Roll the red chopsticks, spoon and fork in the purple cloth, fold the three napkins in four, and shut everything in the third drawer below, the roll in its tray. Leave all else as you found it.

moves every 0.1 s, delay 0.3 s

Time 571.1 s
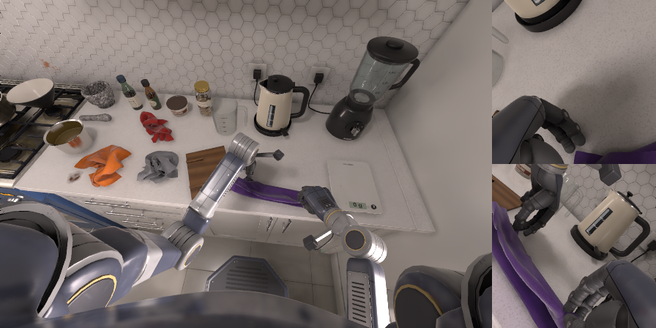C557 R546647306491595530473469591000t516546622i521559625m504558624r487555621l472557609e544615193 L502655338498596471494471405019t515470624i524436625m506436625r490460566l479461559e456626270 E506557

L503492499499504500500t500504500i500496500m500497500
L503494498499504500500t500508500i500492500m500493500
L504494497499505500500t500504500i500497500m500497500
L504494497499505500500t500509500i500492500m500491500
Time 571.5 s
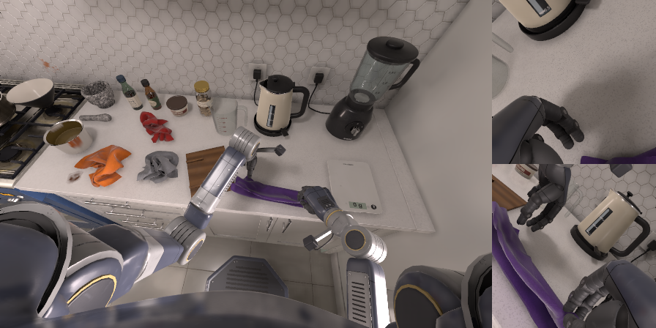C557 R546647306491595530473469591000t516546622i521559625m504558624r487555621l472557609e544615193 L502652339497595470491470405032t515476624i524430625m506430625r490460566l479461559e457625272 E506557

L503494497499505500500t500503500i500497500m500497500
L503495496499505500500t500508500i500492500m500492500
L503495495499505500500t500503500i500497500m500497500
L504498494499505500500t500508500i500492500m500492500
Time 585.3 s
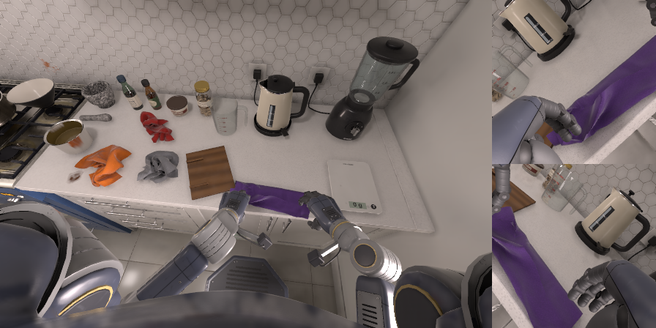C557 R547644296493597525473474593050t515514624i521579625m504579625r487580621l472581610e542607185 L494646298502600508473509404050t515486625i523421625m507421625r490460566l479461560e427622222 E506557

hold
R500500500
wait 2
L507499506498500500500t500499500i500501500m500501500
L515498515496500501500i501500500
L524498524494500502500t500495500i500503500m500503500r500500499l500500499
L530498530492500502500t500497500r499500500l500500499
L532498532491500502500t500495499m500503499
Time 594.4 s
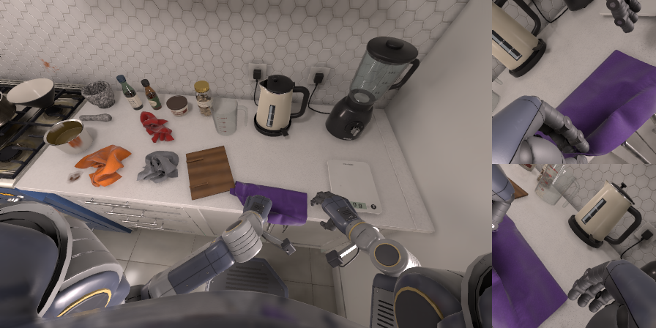C557 R557644295493597525473474593050t515514624i521579625m504579625r487580621l472581610e544610188 L511653296503600506463507407002t515462624i524445626m506445625r490460565l479460558e433627234 E506557

L500502501499499501500t500503500i500497500m499497500
L501502505498498501500t500508500i500493500m500493500
L502503508498498501500t500504500i500497500m500497500
L502503509497498501500t500507500i500494500m500494500
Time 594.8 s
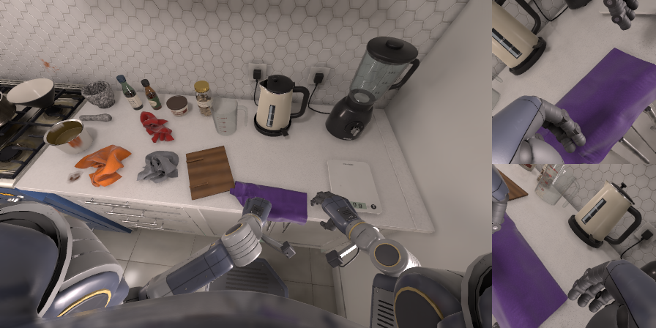C557 R557644295493597525473474593050t515514624i521579625m504579625r487580621l472581610e544610188 L511654295502600506464506407023t515472624i524434625m506434625r490460566l479461559e433627234 E506557

L502503509497497501500
L502502507
L501501504499499500500
L500501502499499500500i500499500
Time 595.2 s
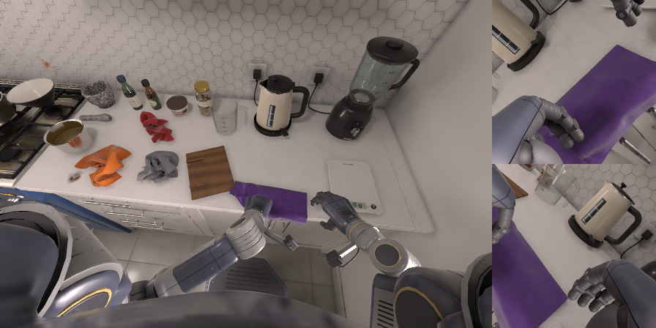C557 R557644295493597525473474593050t515514624i521579625m504579625r487580621l472581610e544610188 L512655298500600502467502406036t515479624i524428625m506428625r490460566l479461559e436628238 E506557

hold
hold
L500499499
hold
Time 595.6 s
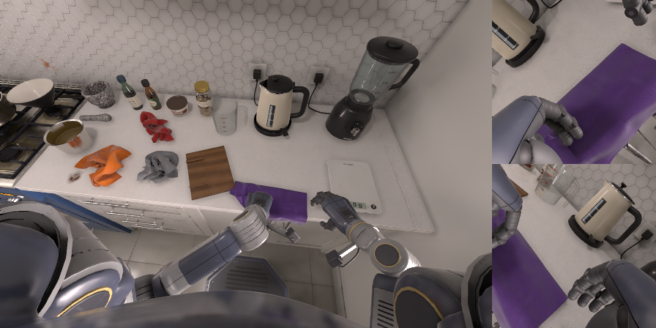C557 R557644295493597525473474593050t515514624i521579625m504579625r487580621l472581610e544610188 L512656300500600500469500405040t515481624i524426625m506426625r490460566l479461559e438628239 E506557

hold
hold
hold
L499501501
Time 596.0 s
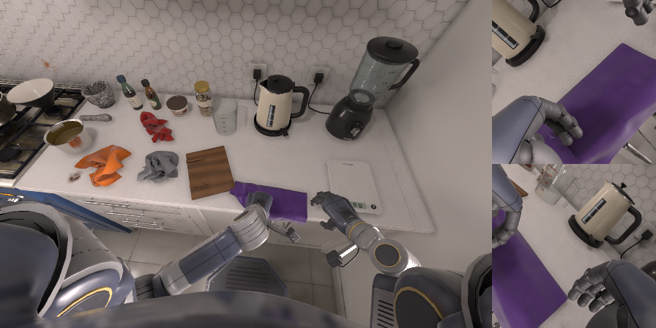C557 R557644295493597525473474593050t515514624i521579625m504579625r487580621l472581610e544610188 L512655300500600500469500405040t515481624i524426625m506426625r490460566l479461559e438628239 E506557

L498503503
L497505505500501500500
L496506507
L492504505
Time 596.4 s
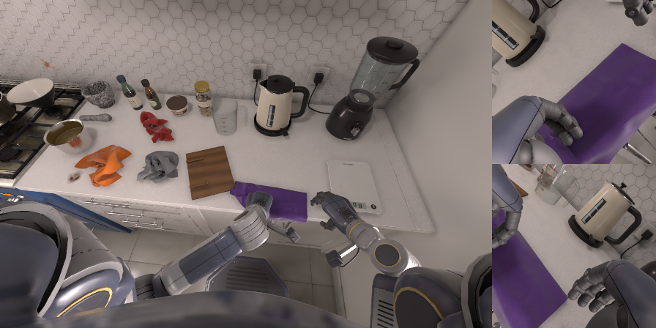C557 R557644295493597525473474593050t515514624i521579625m504579625r487580621l472581610e544610188 L512656300500600500469500405040t515481624i524426625m506426625r490460566l479461559e438628239 E506557

L489502502
L487501501
L485501501
L485501499
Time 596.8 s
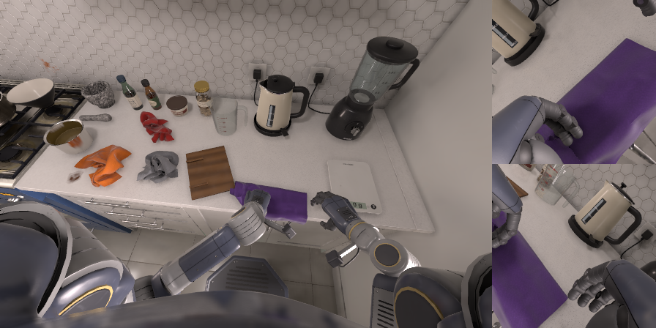C557 R557644295493597525473474593050t515514624i521579625m504579625r487580621l472581610e544610188 L510658302500600500468500405040t515481624i524426625m506426625r490460566l479461559e437628236 E506557

L485500499
L484500497
L484500495
L484500494
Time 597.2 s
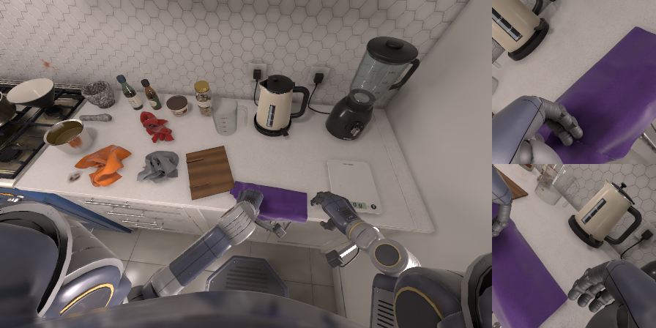C557 R557644295493597525473474593050t515514624i521579625m504579625r487580621l472581610e544610188 L504658303500600500468500405040t515481624i524426625m506426625r490460566l479461559e435627232 E506557

L484500494
L483501494
L484500494
L485500492
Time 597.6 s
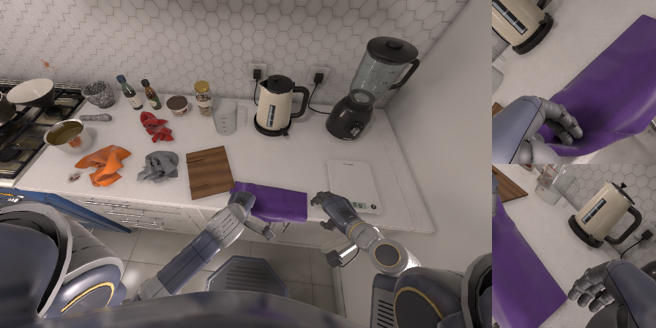C557 R557644295493597525473474593050t515514624i521579625m504579625r487580621l472581610e544610188 L498658301500600500468500405040t515481624i524425625m506426625r490460566l479461559e431624226 E506557

L485500490
L485501488
L486500487
L488500489
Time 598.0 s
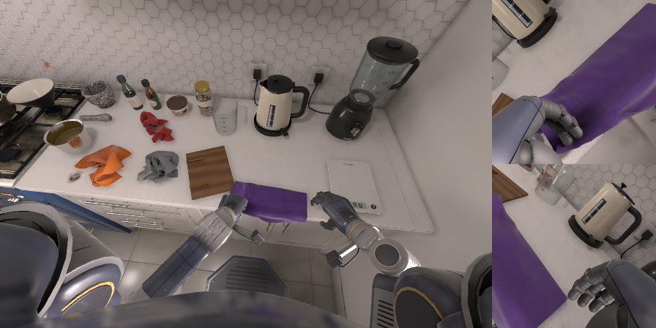C557 R557644295493597525473474593050t515514624i521579625m504579625r487580621l472581610e544610188 L491659299500600500468500405040t515481624i524425625m506426625r490460566l479461559e428621218 E506557

L492500492
L496500496
hold
hold
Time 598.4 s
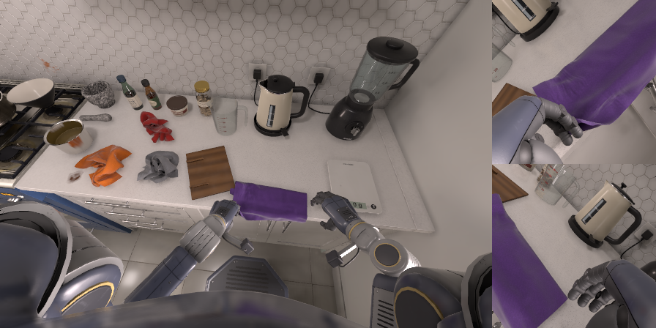C557 R557644295493597525473474593050t515514624i521579625m504579625r487580621l472581610e544610188 L485659294500600501468500405040t515481624i524425625m506426625r490460566l479461559e423615211 E506557

L500500500
hold
hold
hold
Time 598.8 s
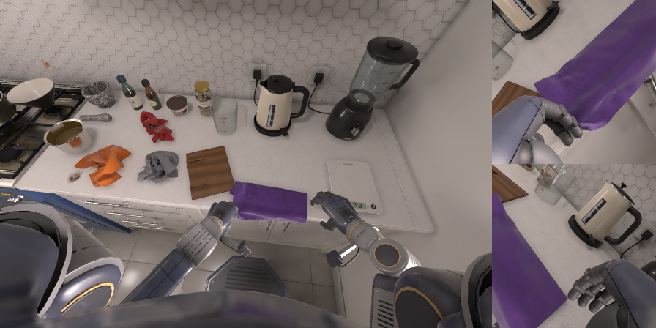C557 R557644295493597525473474593050t515514624i521579625m504579625r487580621l472581610e544610188 L484659293500600500468500405040t515481624i524425625m506426625r490460566l479461559e422614210 E506557

R497499502500501500500t500497500i500503500m500503500r500503500l500504500 L496498499t500502500i500498500m500498500
R494499505499503500500i500504500r500504500 L490495499502500499500t500504500i500496500m500496500
R489498509497505499500t500495500i500506500m500505500r500506500l501503500 L482490498504500498500m500496500
R484496513495507499500t500497500i500503500m500503500r500503500l501502500 L474486497505500498500t500504500i500497500m500496500
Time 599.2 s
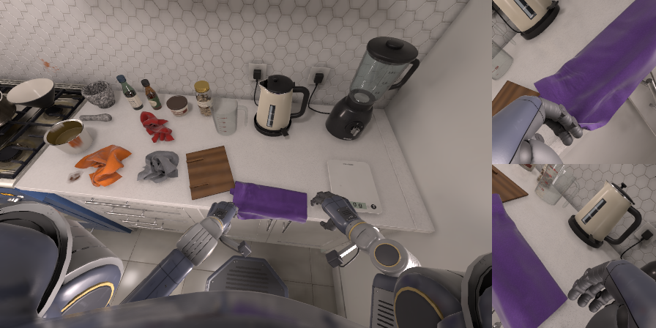C557 R557644296493597525473474593050t515514624i521579625m504579625r487580621l472582610e544610188 L484659293500600500468500405040t515481624i524425625m506426625r490460566l479461559e422614210 E506557

R479495517494509499500t500495500i500505500m500505500r500505500l500505499 L468483496507500498500i500497500m500497500
R476495519494511499500i500503500r500503500l500504499 L464481497508501497500t500503500i500497500m500497500
R473496521494512499500t500495500i500505500m500505500r500505500 L465479498508501497500t500503500i500497500m500497500
R471497522493513499500i500503500r500503500l500503499 L469478500507502498500t500504500i500497500m500497500
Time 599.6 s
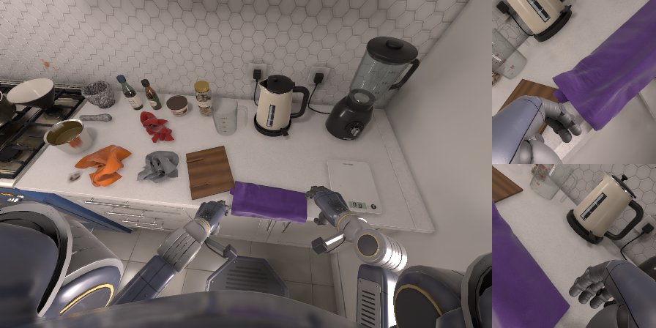C557 R551643300495598520481480596060t515509624i521585626m504584625r487585621l473587610e543613191 L475654292502600507468507405049t515485624i524421625m506421625r490460566l479461559e418607204 E506557

R471498521494512500500t500496500i500504500m500504500r500504500l500504499 L475480502505503498500i500497500m500497500
R473499519495511500500 L480483504504503498500e478470501
R474500517495511500500 L483485504503503499500e503482488
R477499515495510500500 L485486503503502500500e526494477
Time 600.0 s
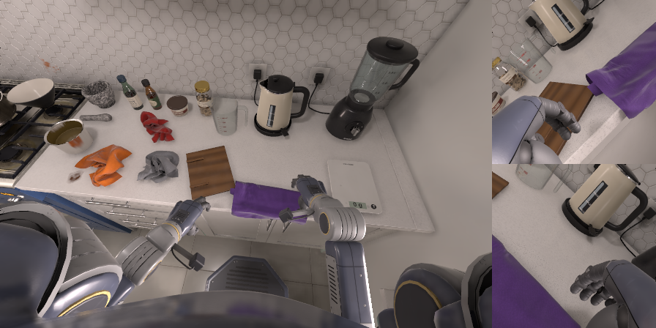C557 R539641309499599511498489599070t515504624i521590626m504590625r487590621l472591608e545621204 L461645292507598517466519408057t515489624i524417625m506417625r490460566l479461559e407589196 E506557

R480499513496509501500 L488486502503502499500e532501478
R484500510497507501500 L491489501502502499500e523502486
R488500507498505501500 L494491501502502499500e513500493
R493499504 L497495500e506499497
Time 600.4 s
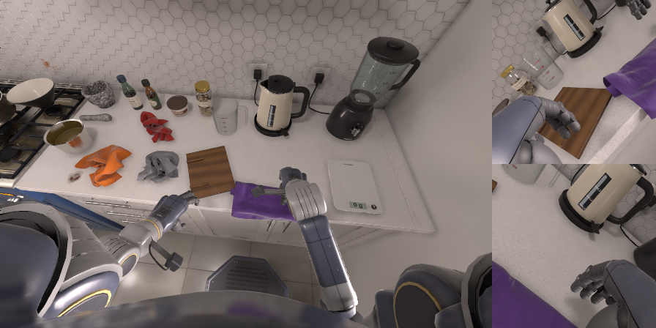C557 R528641316501600503514497599074t515502624i521592626m504592625r487592621l472594608e552628223 L453638294509597522463523410059t515490624i524416625m506416625r490460566l479461559e406580191 E506557

R497500501499500500500 Le503500499
L500500499
R501499499500500500500
R501499499
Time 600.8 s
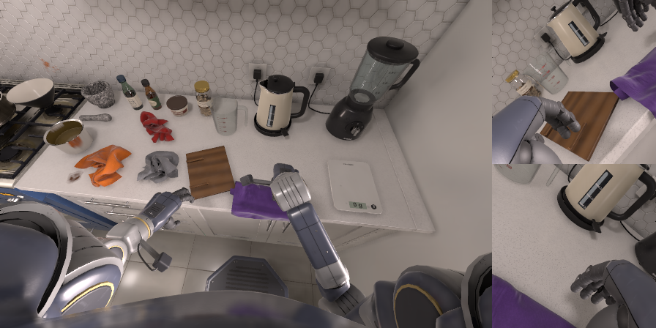C557 R524641319500600501520499598074t515502624i521592626m504592625r487592621l472594608e554629235 L451635294511597523462526411059t515490624i524416625m506416625r490460566l479461559e413580186 E506557

hold
hold
hold
L502500499
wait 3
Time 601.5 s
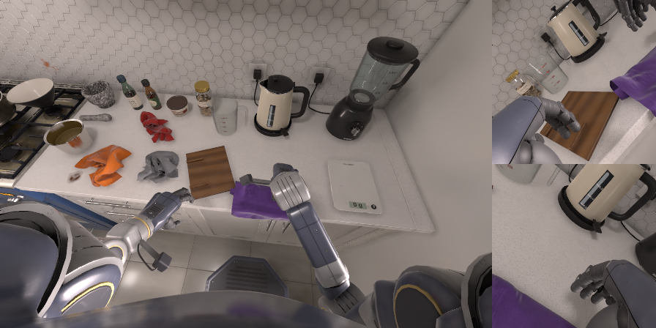C557 R524641319500600500520500598074t515502624i521592626m504592625r487592621l472594608e555629235 L451635294511597523462526411059t515490624i524416625m506416625r490460566l479461559e413580187 E506557

R498507500t500502500r500497500l500498501
R495514501t500507500i500498500m500498500r500496500l500497501
R493522502499500501500t500503500m500497500
R492527502t500503500m500499500l500498501
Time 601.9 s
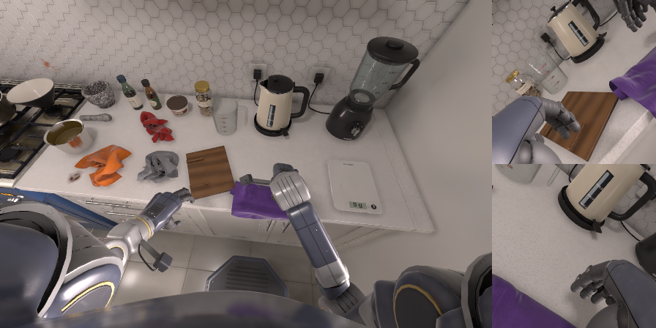C557 R524641319500600500520500598074t515502624i521592626m504592625r487592621l472594608e554629235 L451635294511597523462526411059t515490624i524416625m506416625r490460566l479461559e413580186 E506557

R494525501499500500500t501508500i500495500m500497500
R496520500t500501500i499500500m500499500r500499500
R499515500t500498500i500498500m500498500
R500512500
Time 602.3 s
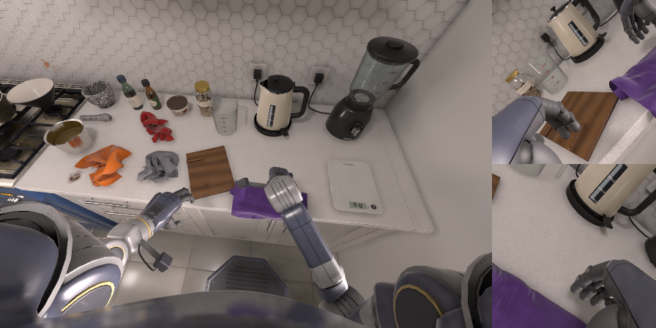C557 R521650320499600499520501598068t515507624i521590626m504590625r487589621l472591609e554629233 L451635294511597523462526411059t515490624i524416625m506416625r490460566l479461559e413580186 E506557

R501509499t500497500
R501506499
R501503500
hold
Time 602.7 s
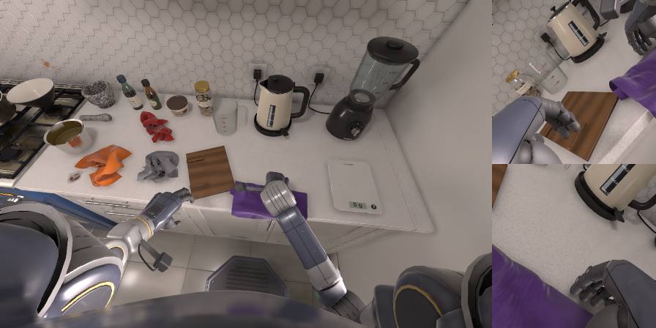C557 R520657320500600498520502598065t515508624i521588626m504588625r487588621l472590609e554629230 L451635294511597523462526411059t515490624i524416625m506416625r490460566l479461559e413580186 E506557

hold
hold
Rt500503500i500499500m500499500r500494500l500494500
R500499499t500508500i500497500m500498500
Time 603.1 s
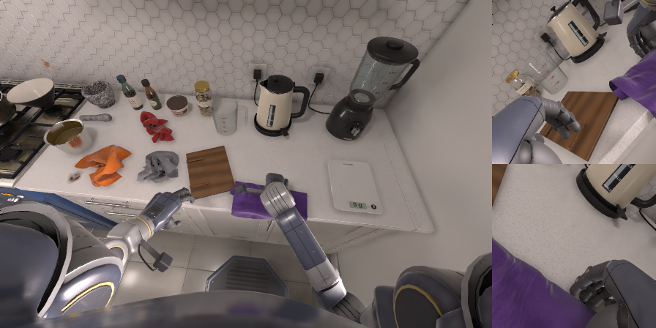C557 R520659320500600498520502598066t515506624i521587626m504588625r487588621l472590609e554629230 L451635294511597523462526411059t515490624i524416625m506416625r490460566l479461559e413580186 E506557

Rt500503500i500499500m500499500
R500500499t500507500i500496500m500497500r500497500l500498500
Rt500501500i500499500m500499500
R501500498t500507500i500496500m500498500r500498500
Rt501512498i500493499m500496499r500498500l500498500
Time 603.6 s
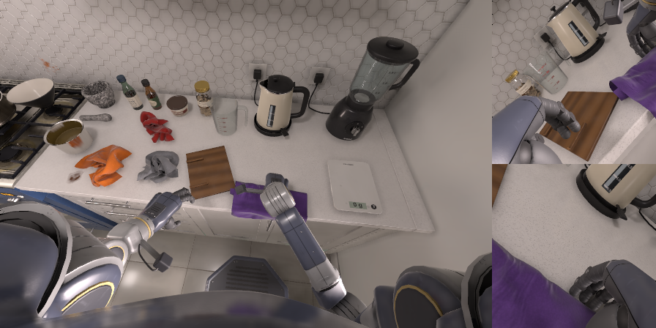C557 R520659320500600499520502598059t515511624i521585626m504586625r487582621l472584609e554629230 L451635294511597523462526411059t515490624i524416625m506416625r490460566l479461559e413580186 E506557

Rt501514498i500492499m500495499r500498500l500498500
R500500499t501512498i500492499m500494499r500496500l500496500
R500500498t500505500i500495500m500495500r500495500l500495500
Rt500502500m500496500r500494500l500495500
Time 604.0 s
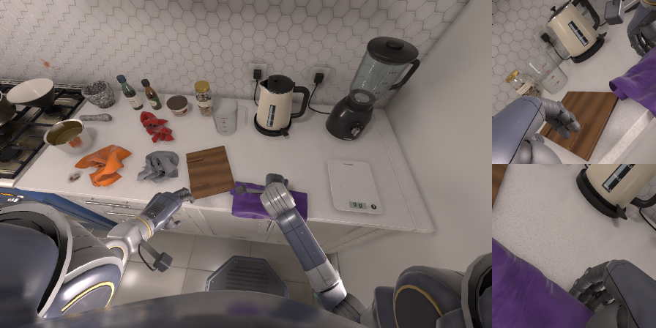C557 R520659319500600499520501598042t516523623i521578625m504581625r487579621l472581609e554629229 L451635294511597523462526411059t515490624i524416625m506416625r490460566l479461559e413580187 E506557

R500500498t499500500l500496500
R500500498t500502500i500496500m500498500r500496500l500497500
R500500498t500501500
Rt500501500
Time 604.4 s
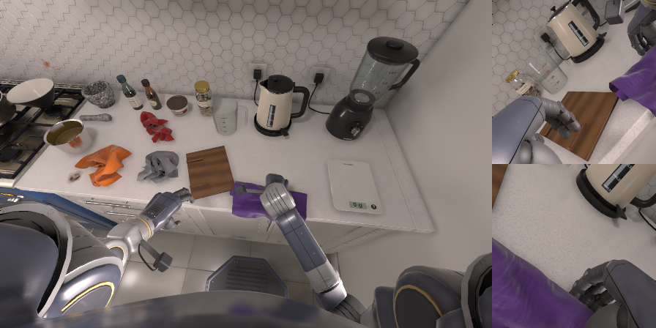C557 R520659319500600499520501598037t516525624i521577625m504577625r487575622l472576609e553629229 L451635294511597523462526411059t515490624i524416625m506416625r490460566l479461559e413580187 E506557

Ri500498500r500498500l500499500
Rt499500500r500498500l500499500
R500501499t500499500r500499500l501500500
Rt500498501m500499501r500502500l500502500
